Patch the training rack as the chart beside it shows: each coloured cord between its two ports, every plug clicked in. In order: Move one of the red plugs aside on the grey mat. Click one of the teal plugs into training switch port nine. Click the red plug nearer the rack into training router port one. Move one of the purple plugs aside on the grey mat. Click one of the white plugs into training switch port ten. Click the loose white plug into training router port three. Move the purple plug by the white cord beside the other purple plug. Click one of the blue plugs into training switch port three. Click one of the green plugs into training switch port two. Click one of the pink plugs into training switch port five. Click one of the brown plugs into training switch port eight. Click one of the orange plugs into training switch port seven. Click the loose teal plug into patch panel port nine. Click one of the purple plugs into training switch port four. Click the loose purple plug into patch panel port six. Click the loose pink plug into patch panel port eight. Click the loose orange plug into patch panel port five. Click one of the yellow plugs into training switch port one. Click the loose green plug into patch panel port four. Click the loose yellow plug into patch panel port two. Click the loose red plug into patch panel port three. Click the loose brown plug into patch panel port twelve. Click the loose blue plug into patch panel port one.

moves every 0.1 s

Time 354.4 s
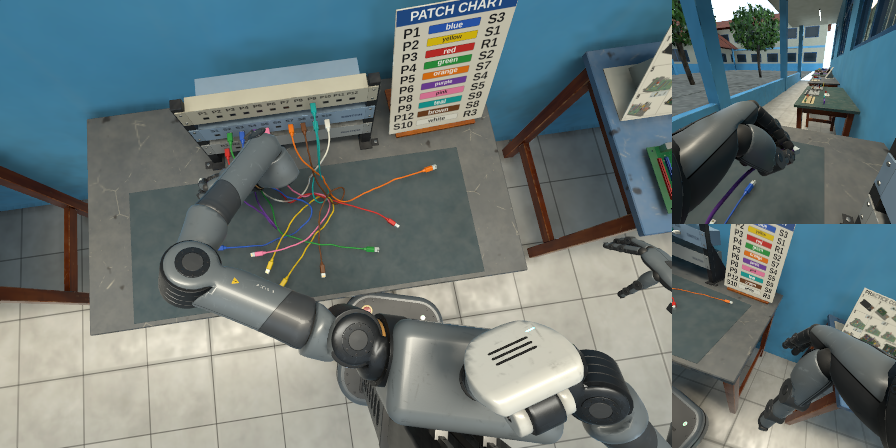C578 R676747274470595496494502600096t517487622i529606623m506607625r482607621e667715168 L428745327441574533572528564002t519462623i524448623m506441625r486458556e445669262

L546476512500524501500
L545476512500524501500
L545475512501524501500
L544476512501524501500t499488496i500501500
L543478515501524501500t499486495
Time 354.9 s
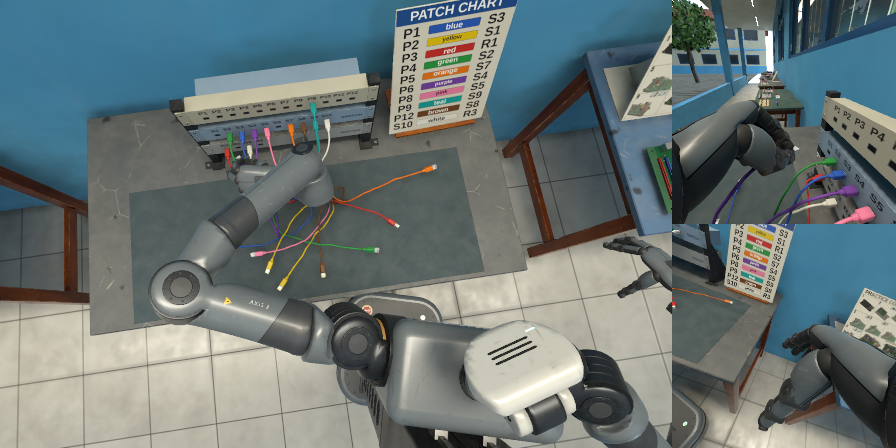C578 R676747274470595496494502600096t517487622i529606623m506607625r482607621e667715168 L453731335461573556592529526002t518463623i524448623m506441625r486458556e443667255

L542480521501525501500t499489496i500499500m500511494
L532489531500524501500t499490497m500511495
L521497539500522501500t499489496m500511494
L509505537501516500500t499487495i500501500m500512494
L501509530501509499500t500486495i500502500e505496513
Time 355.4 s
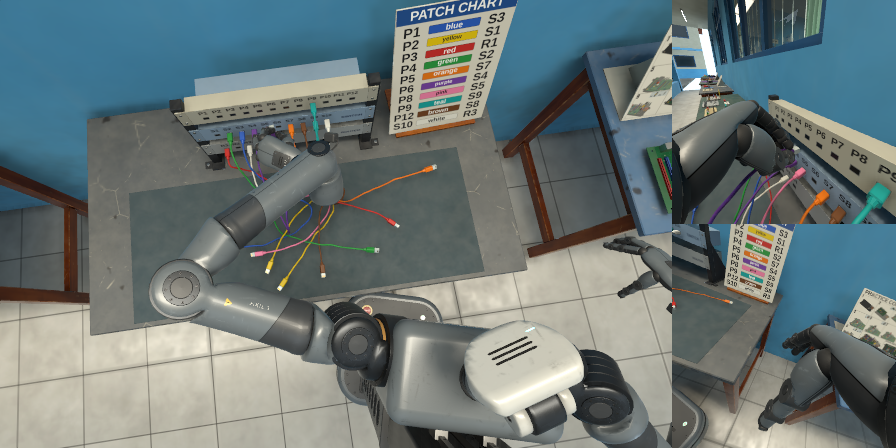C578 R676747274470595496494502600096t517487622i529606623m506607625r482607621e667715168 L469727352485572568594531488002t518463623i524447624m506441624r486458556e444667257

L497507519
L498503510500501500500
Lt499489496i500500499
Lt499491497i500499500m500510495
hold
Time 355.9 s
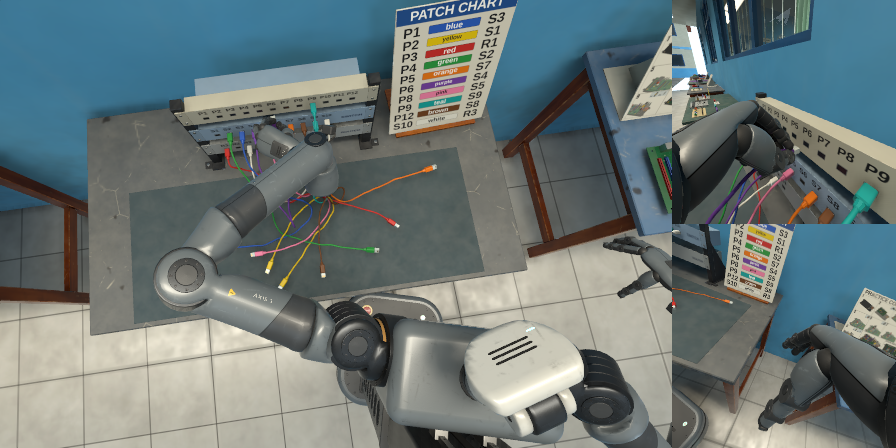C578 R676747274470595496494502600096t517487622i529606623m506607625r482607621e667715168 L469729357488572568594530485003t518463623i524447624m506441624r486458556e446665260

hold
hold
hold
hold
L499500500
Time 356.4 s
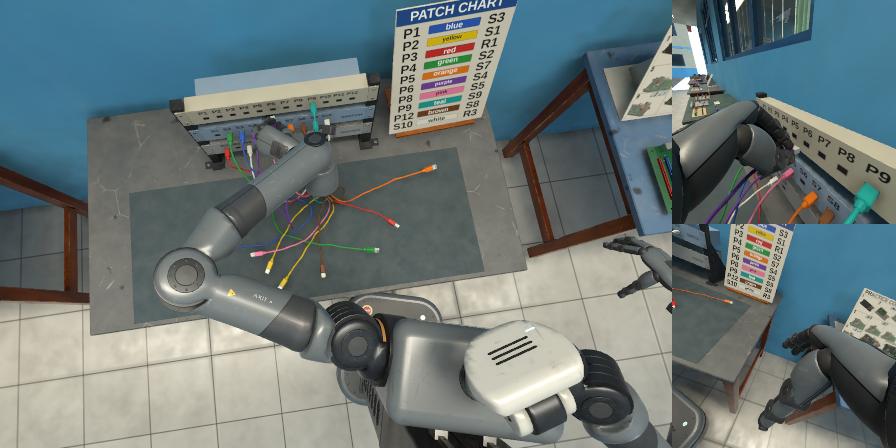C578 R675747274470595496494502600096t517487622i529606623m506607625r482607621e667715168 L468729357488572568594530485003t518463623i524447624m506441624r486458556e446665260

hold
hold
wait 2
L501500504504502505500
L501501508507504510500
L502502507507503509500
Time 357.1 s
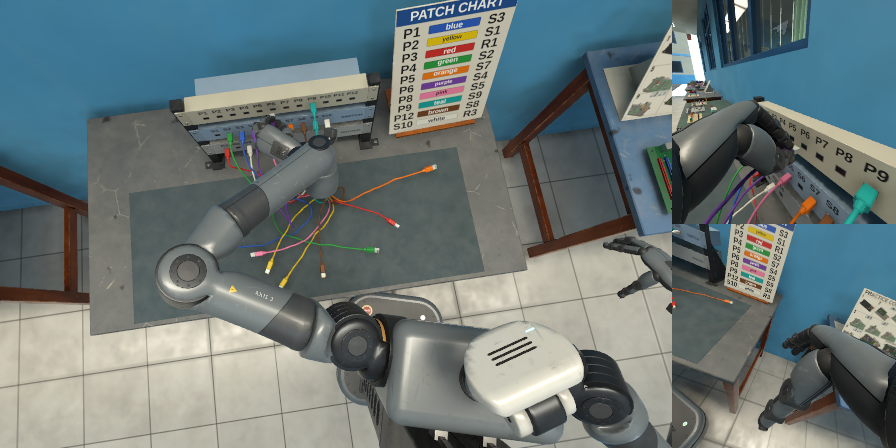C578 R675747274470595496494502600096t517487622i529606623m506607625r482607621e667715168 L468729359485567572591538484003t518463623i524447624m506441624r486458556e446666263

L502501505505502505500
L501500502502501502500
hold
hold
hold
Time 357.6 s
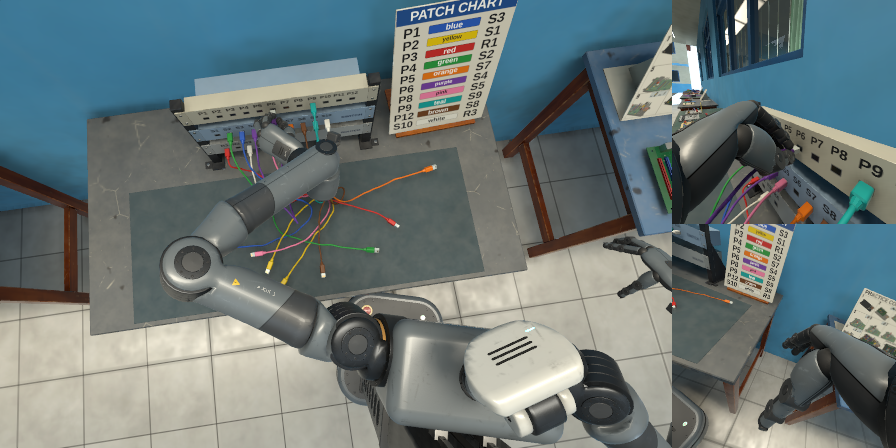C578 R675747274470595496494502600096t517487622i529606623m506607625r482607621e667715168 L469729360483563575589543484003t518463623i524447624m506441624r486458556e447666265

hold
hold
hold
hold
hold
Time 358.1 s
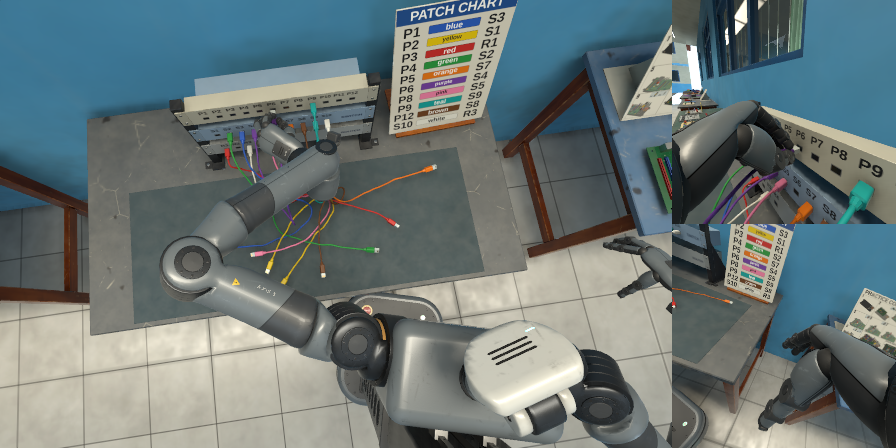C578 R675747274470595496494502600096t517487622i529606623m506607625r482607621e667715168 L469729360483563575589543484003t518463623i524447624m506441624r486458556e447666265

L500499500500500501500
L499499500
L499499501
L499499502
L500500503
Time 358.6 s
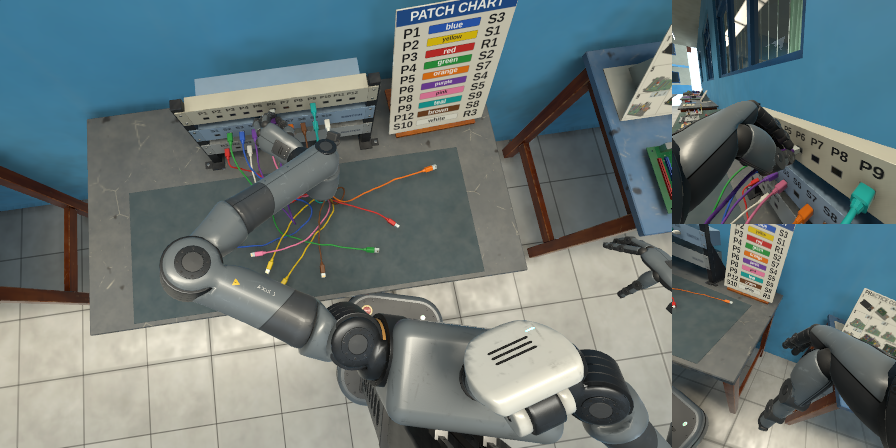C578 R675747274470595496494502600096t517487622i529606623m506607625r482607621e667715168 L468729361483563575589543484003t518463623i524447624m506441624r486458556e447666265

L500500504
L500500505
L499500506t499489496m500510495
L499501507t500487496i500501500
L499501508t500484495m500510496
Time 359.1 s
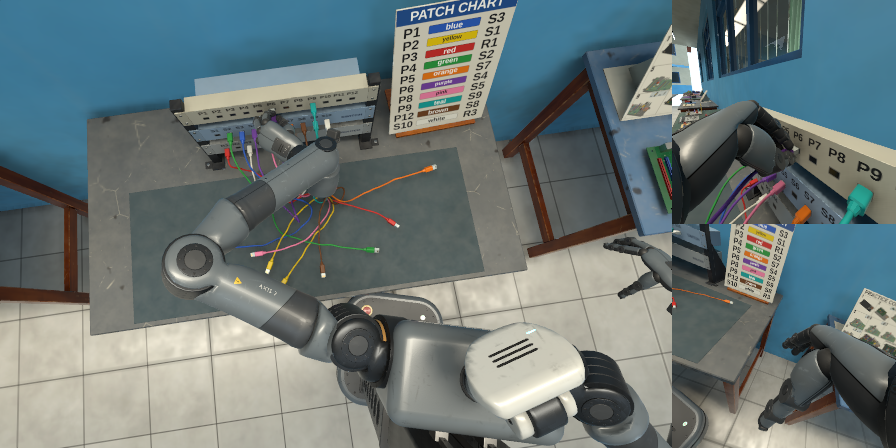C578 R676747274470595496494502600096t517487622i529606623m506607625r482607621e667715168 L468729362482564575589543484004t518465623i524447624m506443623r486458556e448666266

L499501508t500484494i500506497
L498501508
hold
Li500502499
hold
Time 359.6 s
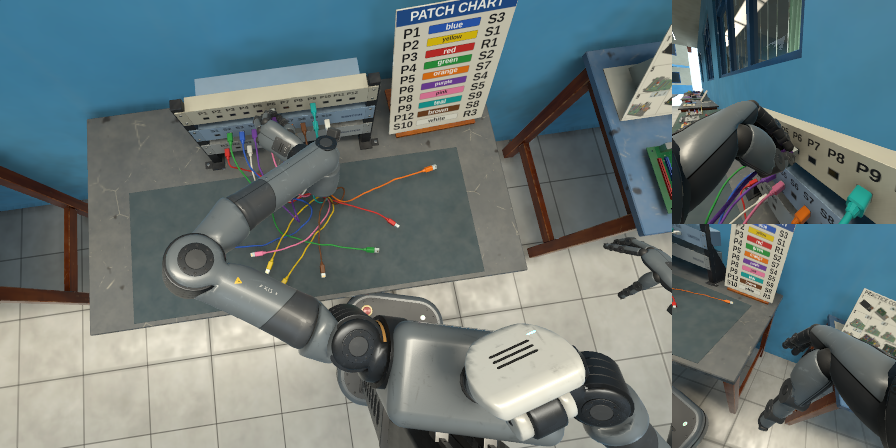C578 R676747274470595496494502600096t517487622i529606623m506607625r482607621e667715168 L468729362482564575589543484003t517465623i524450622m506443623r486458556e448666267

hold
hold
L497501506500503495500
L495499505500505491500t502483494i500501500
L496500506500504493500
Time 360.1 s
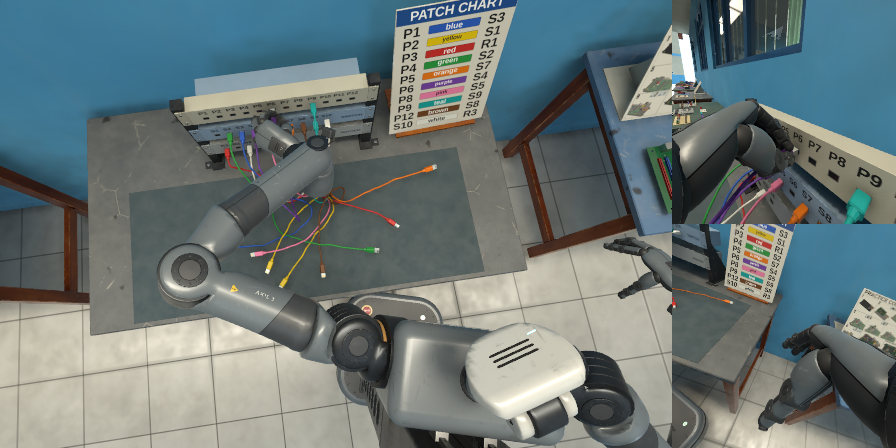C578 R676747274470595496494502600096t517487622i529606623m506607625r482607621e667715168 L468729362490565575591536481002t517465623i524450622m506443624r486458556e446666262

L499501508
L500502509
L499502510
L498502509
Lt502484495i500502499m500510495
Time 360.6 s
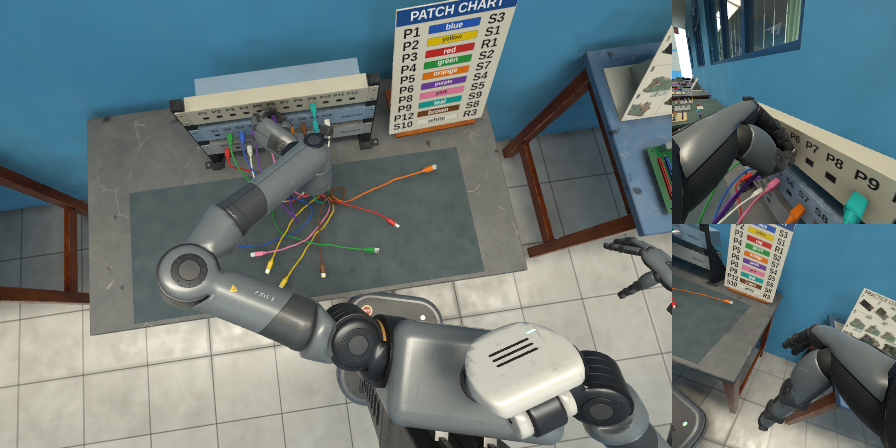C578 R676747274470595496494502600096t517487622i529606623m506607625r482607621e667715168 L468729364491565575591535480002t518464623i524450622m506442624r486458556e446666262

hold
hold
hold
hold
hold
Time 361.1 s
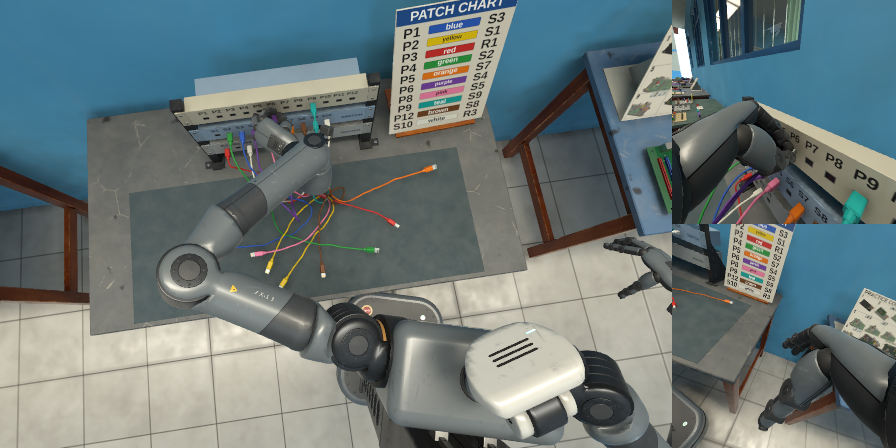C578 R676747274470595496494502600096t517487622i529606623m506607625r482607621e667715168 L468729364492565575591535480001t519464623i524451622m506442624r486458556e446666262

hold
L498501502
L499501501
L499500500
L499500498500500501500
